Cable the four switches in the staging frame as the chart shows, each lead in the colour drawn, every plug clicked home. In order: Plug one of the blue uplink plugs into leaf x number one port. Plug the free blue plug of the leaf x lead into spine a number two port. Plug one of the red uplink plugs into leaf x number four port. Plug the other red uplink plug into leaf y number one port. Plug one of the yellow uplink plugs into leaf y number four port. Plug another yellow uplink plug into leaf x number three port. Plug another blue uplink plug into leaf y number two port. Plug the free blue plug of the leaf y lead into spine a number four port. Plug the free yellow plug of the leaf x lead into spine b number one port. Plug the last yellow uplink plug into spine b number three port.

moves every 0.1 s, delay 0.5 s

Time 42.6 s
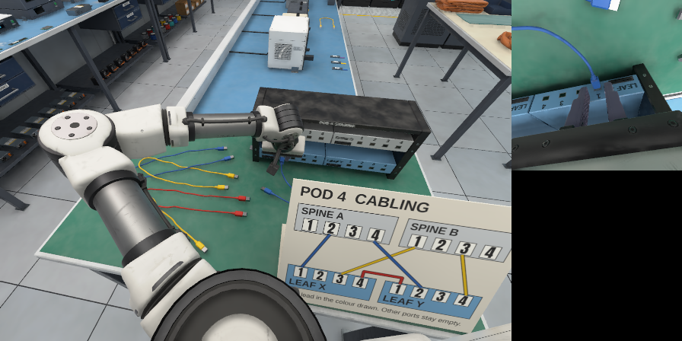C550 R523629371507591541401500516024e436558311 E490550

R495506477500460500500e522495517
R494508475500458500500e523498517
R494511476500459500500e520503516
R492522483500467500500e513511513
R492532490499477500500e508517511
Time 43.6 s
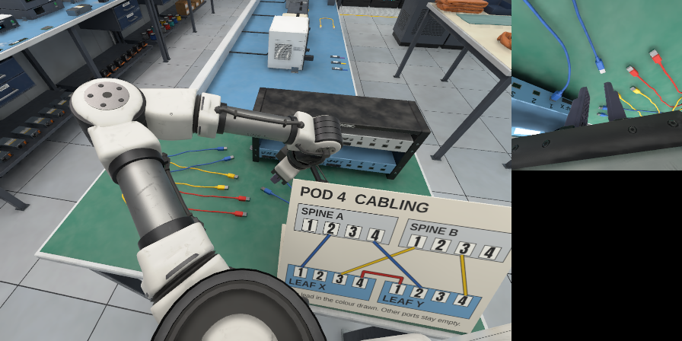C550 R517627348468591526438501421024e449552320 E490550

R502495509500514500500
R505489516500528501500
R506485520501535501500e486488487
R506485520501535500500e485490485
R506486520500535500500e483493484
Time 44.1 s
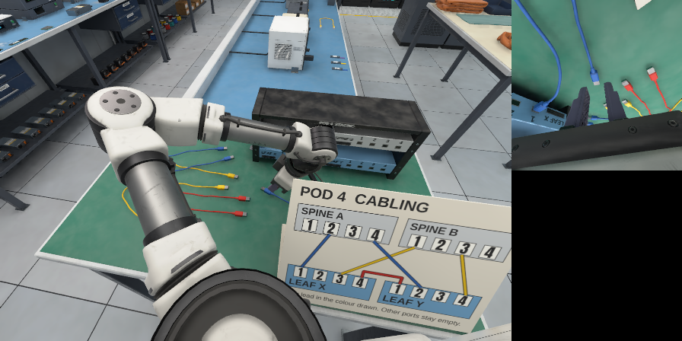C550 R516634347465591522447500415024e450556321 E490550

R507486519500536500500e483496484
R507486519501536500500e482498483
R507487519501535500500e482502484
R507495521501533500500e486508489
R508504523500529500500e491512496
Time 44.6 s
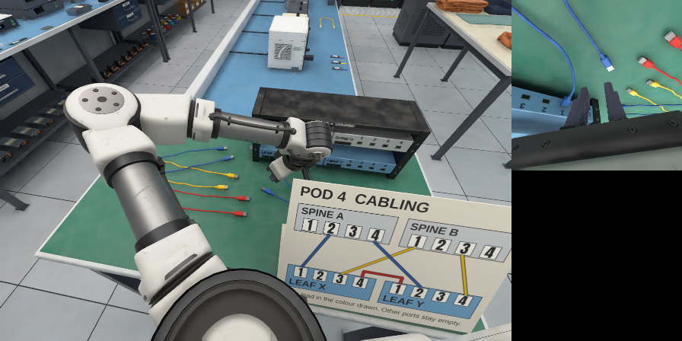C550 R518629354477591535417500444024e446552317 E490550

R507516523500519500500
R505523520
R502518512
hold
R500500500
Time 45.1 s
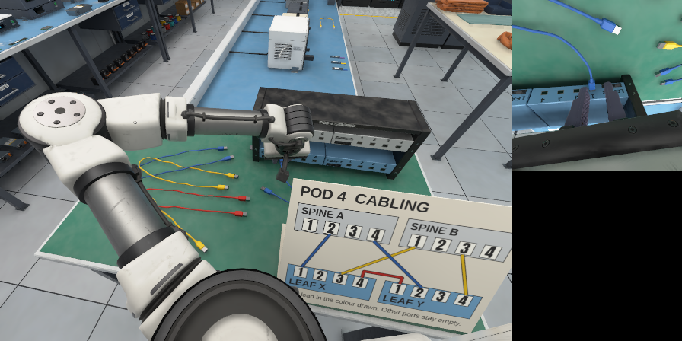C550 R521623363498591542400500496024e437552310 E490550

R500500499
hold
R500504501
R501509504
R501514506
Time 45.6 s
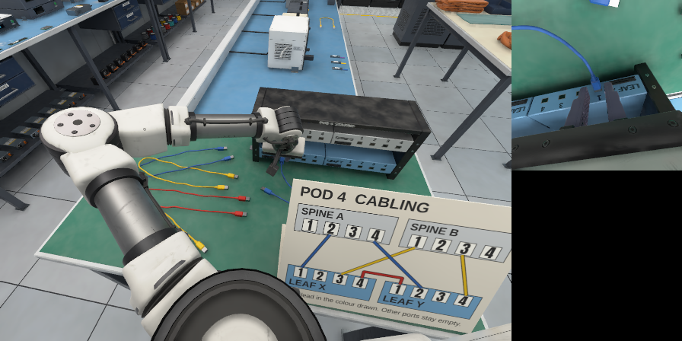C550 R524630372507591541402500518024e438559312 E490550

R501517507e503507505
R501513505
R500507502
hold
R500500500
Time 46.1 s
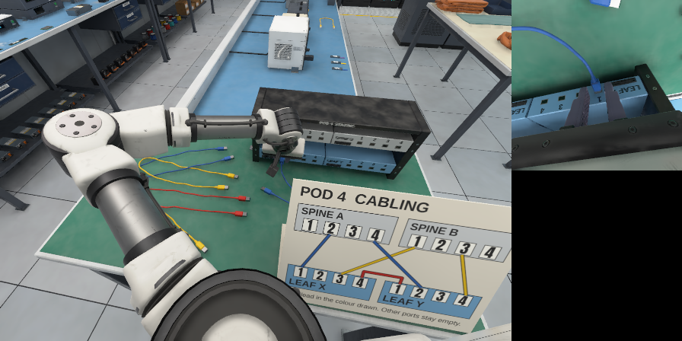C550 R524632372508591542402500518024e438560313 E490550

R500500500500500500476
hold
R500500500
hold
hold
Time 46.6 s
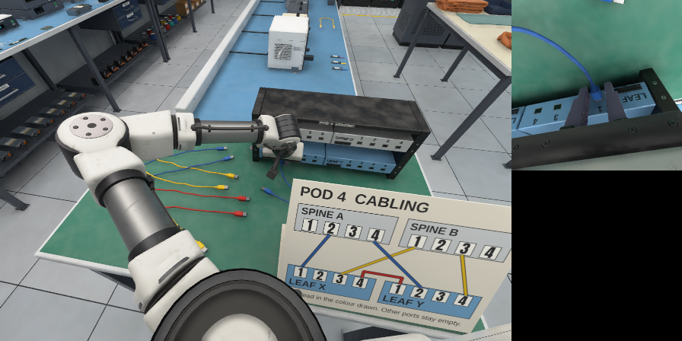C550 R524637374507591542402500518024e439562314 E490550

hold
R500499502
R500499506
R501499509
R501499511
R501500511502500500500
hold
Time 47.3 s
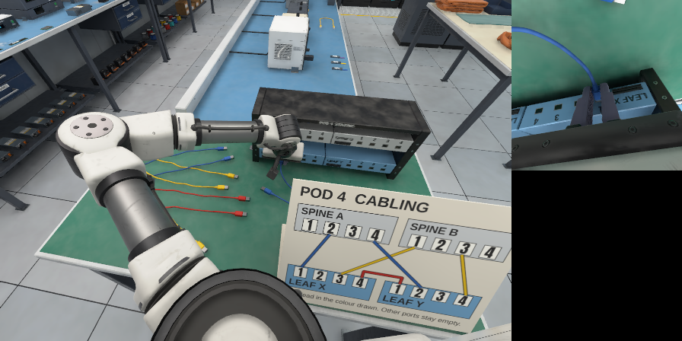C550 R524637374508591541402500518013e439562314 E490550

R500500505
R499500500
R499500498
hold
R499499498
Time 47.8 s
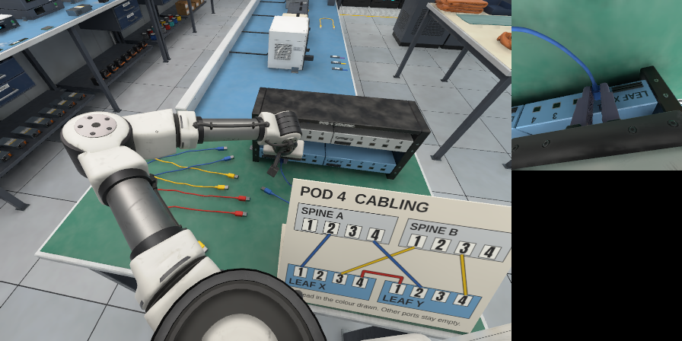C550 R525637376508591540402500518013e440563315 E490550

hold
hold
R499499499
R499499500500500500511
hold
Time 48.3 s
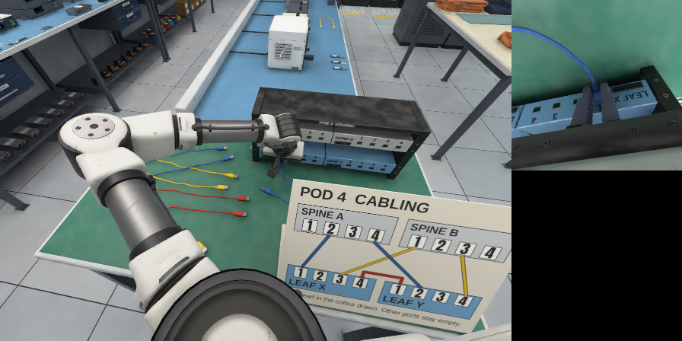C550 R524637375508590542402500518013e439563315 E490550

hold
R499499500
hold
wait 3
R499485491
R497469481500499500500e494478488
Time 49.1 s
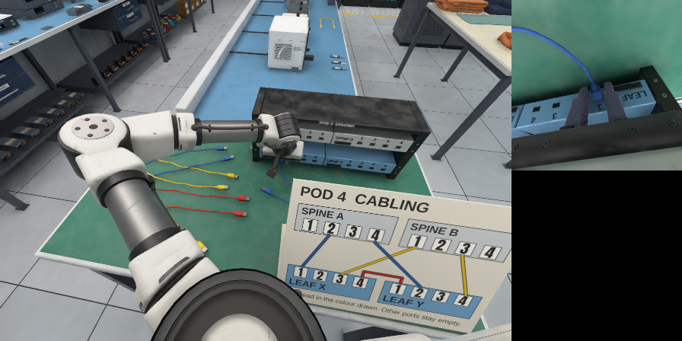C550 R524637375508590542402500518024e439563315 E490550

R494461474500495500500e494472485
R494466473499490500500e496474487
R494479478499484500500e501482494
R494491483499480500500e507487501
R494500485500474500500e511491507
R493503484500469500500e515493511
R492506482499464500500e518495514
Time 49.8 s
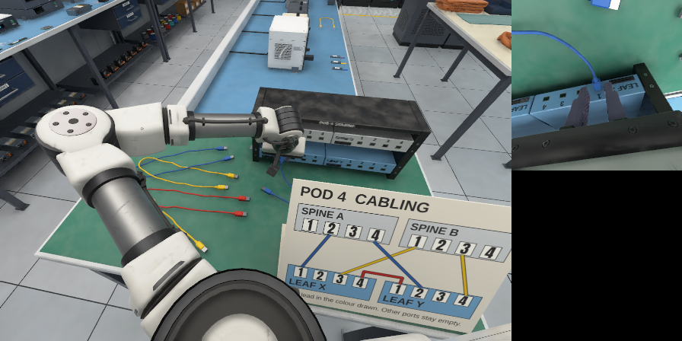C550 R523627369507590542401500516024e437556311 E490550

R491506480499460500500e520496516
R491507478499458500500e520498516
R491510478500459500500e516502514
R491523484500468500500e513511513
R491532491500478500500e507517511
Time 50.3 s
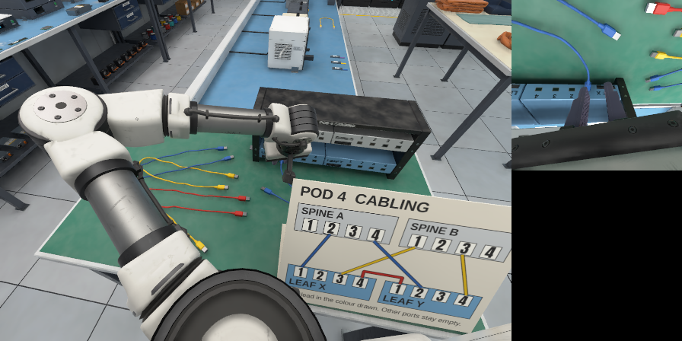C550 R520622360491591541403500478024e440549311 E490550

R493526497500488500500e503514507
R497511499
hold
hold
hold
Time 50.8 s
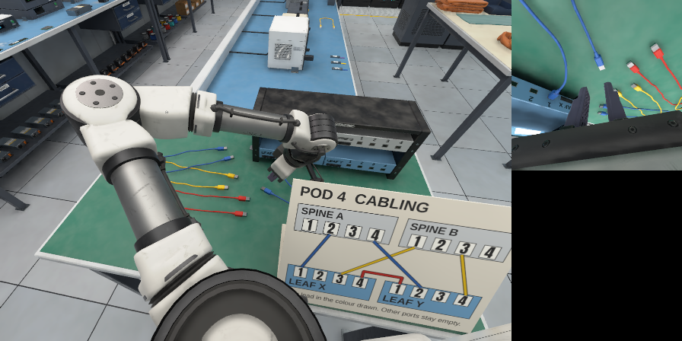C550 R515628350468591527437500423024e448550318 E490550

R498513501499501500500
R496525502
R496530502500501500500
R498524502e502511504
R499517501
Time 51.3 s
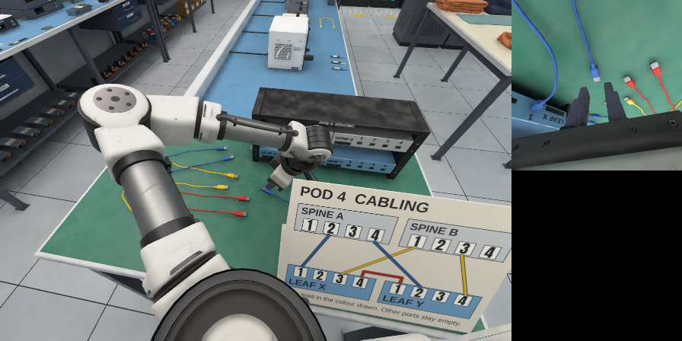C550 R514634349465591523445500416024e449554320 E490550

R500511500
R500506500
hold
R500502500500500500476
hold
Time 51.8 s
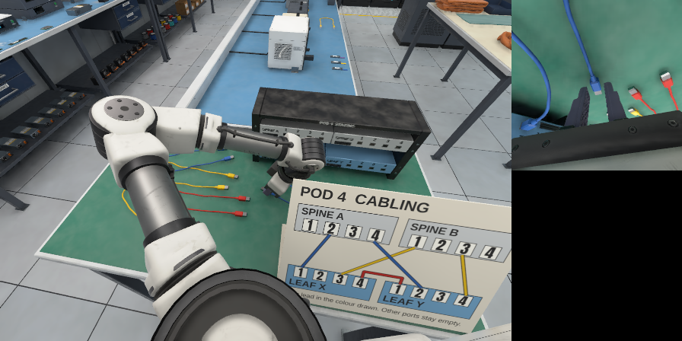C550 R512643350465591523444500417024e449559321 E490550

hold
hold
hold
hold
hold
hold
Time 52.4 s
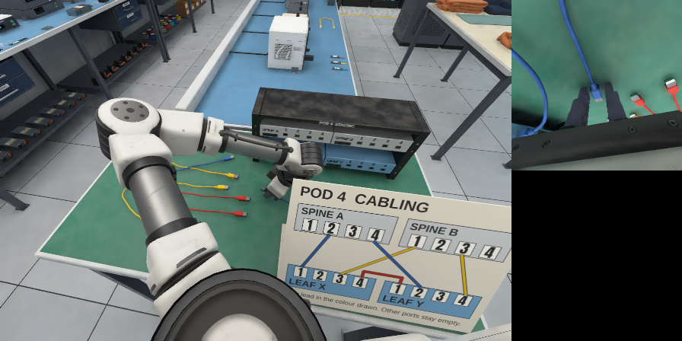C550 R512647350465591523444500417024e449561322 E490550

R502484503500502500500
R505465505500505500500e497478493
R509448508500510500500e499469490
R512443510500514501500e501468490
R514442510500518501500e496480490
R514444509500521500500e492492491
R515454508500529500500
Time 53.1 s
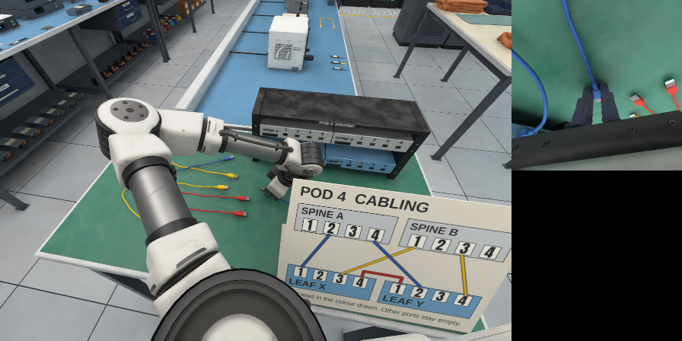C550 R512645350465591524444500417013e449560322 E490550

R517464509501536500500
R520475509501541500500
R520481509500541500500e485506490
R520490512500541500500e487511493
R519498517500538500500
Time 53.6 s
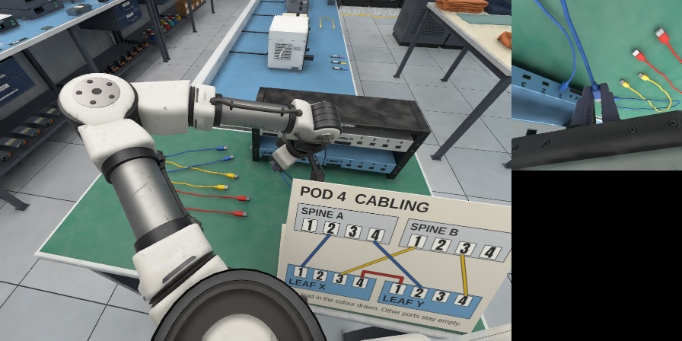C550 R518621354471591531427500432013e447549317 E490550

R515513521500525500500
R509523522500511500500
R504520515
hold
hold
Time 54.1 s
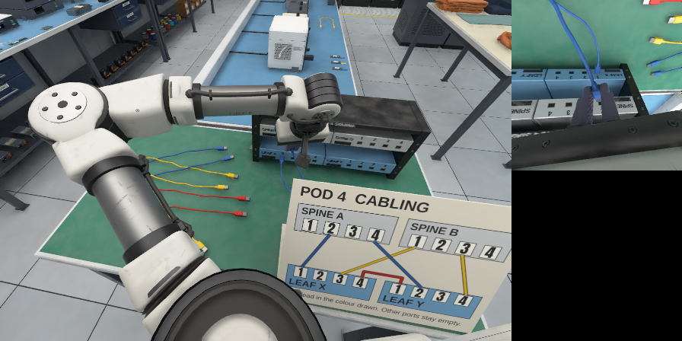C550 R527606358495591542401500488013e441550312 E490550

hold
hold
R500500505
R501500509
R502500511
